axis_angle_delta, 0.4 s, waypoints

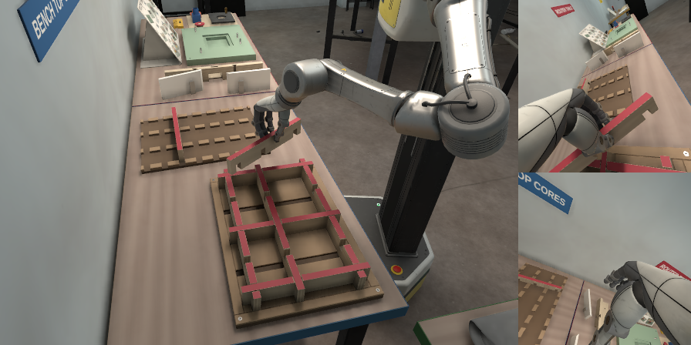R 596 -109 1357, 0 0 -100, 100 0 0, 104, tips 9 -10 133, 25 112 135, 7 113 135, -11 113 131. L 443 305 978, 1 2 -100, -70 71 1, 10, tips 16 -37 134, 25 -63 135, 6 -62 135, -12 -61 131. Base. Camera 428 1145 1526, 5 -78 -63, -100 -6 -1

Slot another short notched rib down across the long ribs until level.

right position: 0.1 0.0 0.0; rotation: 0.84 0.52 -0.18 0.1
left position: -3.2 11.8 -0.8; rotation: 0.00 0.00 -1.00 26.0; gripper: 0.0; thumb: 0.1 -2.1 -0.8; index: -0.2 1.2 -0.4; middle: -0.1 0.6 -0.2; ring: 0.0 0.3 -0.1
base: 0.0 0.0 0.0
